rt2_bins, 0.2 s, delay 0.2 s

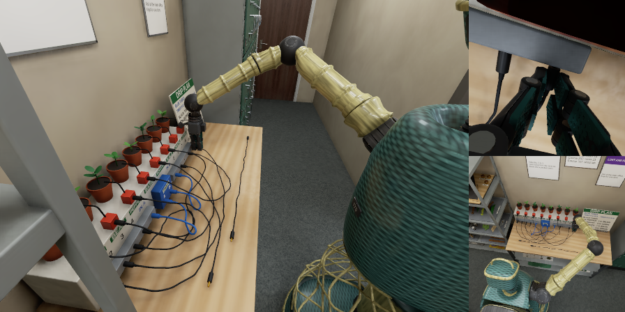R 826 -419 71, -1 0 -100, 5 -100 0, 12. Base. Camera 487 494 652, 13 -82 -55, -98 -18 3

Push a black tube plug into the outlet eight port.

0 126 128 128 128 128 128 254 128 128 128
